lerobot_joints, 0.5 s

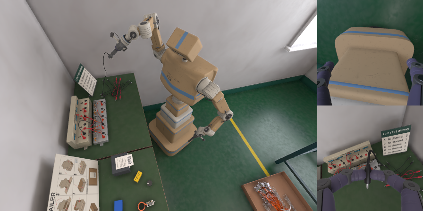R joints 168 3 -133 80 -82 30 -80, 465 -277 1301, 62 -42 -66, -68 -71 -19, 4, tips 0 -14 130, 0 7 131. L joints -32 28 -7 84 -44 -37 -122, 26 315 501, -13 -23 -96, 99 7 -15, 126, tips 0 75 146, 0 -74 147. Torso joints 447. Base. Camera 752 591 1890, -39 -46 -80, -78 62 2
{"right_j1.pos": 167.8, "right_j2.pos": 3.1, "right_j3.pos": -133.2, "right_j4.pos": 80.5, "right_j5.pos": -82.0, "right_j6.pos": 29.6, "right_j7.pos": -79.7, "right_grip.pos": 3, "right_thumb_x.pos": 0.0, "right_thumb_y.pos": -13.9, "right_thumb_z.pos": 129.8, "right_index_x.pos": 0.0, "right_index_y.pos": 6.5, "right_index_z.pos": 131.1, "left_j1.pos": -31.9, "left_j2.pos": 28.3, "left_j3.pos": -7.4, "left_j4.pos": 84.3, "left_j5.pos": -44.5, "left_j6.pos": -37.1, "left_j7.pos": -122.4, "left_grip.pos": 100, "left_thumb_x.pos": 0.0, "left_thumb_y.pos": 74.5, "left_thumb_z.pos": 146.0, "left_index_x.pos": 0.0, "left_index_y.pos": -74.0, "left_index_z.pos": 146.6, "t1.pos": 447.4, "forward.pos": 0.0, "left.pos": 0.0, "turn_left.pos": 0.0}

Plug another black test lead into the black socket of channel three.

{"right_j1.pos": 167.8, "right_j2.pos": 3.1, "right_j3.pos": -133.2, "right_j4.pos": 80.5, "right_j5.pos": -82.0, "right_j6.pos": 29.6, "right_j7.pos": -79.6, "right_grip.pos": 0, "right_thumb_x.pos": 0.0, "right_thumb_y.pos": 1.3, "right_thumb_z.pos": 119.9, "right_index_x.pos": 0.0, "right_index_y.pos": -18.4, "right_index_z.pos": 110.6, "left_j1.pos": -31.9, "left_j2.pos": 28.3, "left_j3.pos": -7.4, "left_j4.pos": 84.3, "left_j5.pos": -44.5, "left_j6.pos": -37.1, "left_j7.pos": -122.4, "left_grip.pos": 100, "left_thumb_x.pos": 0.0, "left_thumb_y.pos": 74.5, "left_thumb_z.pos": 146.0, "left_index_x.pos": 0.0, "left_index_y.pos": -74.0, "left_index_z.pos": 146.6, "t1.pos": 447.4, "forward.pos": 0.0, "left.pos": 0.0, "turn_left.pos": 0.0}
